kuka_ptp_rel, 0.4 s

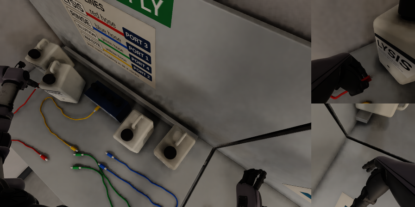R joints -60 8 138 -69 -30 -1, 238 -369 1029, 42 -85 -33, 88 47 -9, 96, tips 15 -12 123, 26 105 124, 5 106 125, -16 106 122, -40 102 103. L joints 8 58 58 43 -61 63, 382 776 913, 12 -27 -96, -16 -96 25, 8, tips 15 -34 123, 21 -58 125, 5 -58 125, -12 -43 56, -28 -40 51. Torso joints 527. Base. Head 18 68. Camera 214 18 1615, 36 12 -93, 31 -95 0

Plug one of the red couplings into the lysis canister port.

R: PTP_REL {A1 -0.08, A2 -0.11, A3 -0.01, A4 -0.13, A5 0.10, A6 0.08}
L: PTP_REL {A1 13.08, A2 -6.53, A3 -8.57, A4 -10.68, A5 -2.35, A6 -1.25}
L: GRIP(0.0)
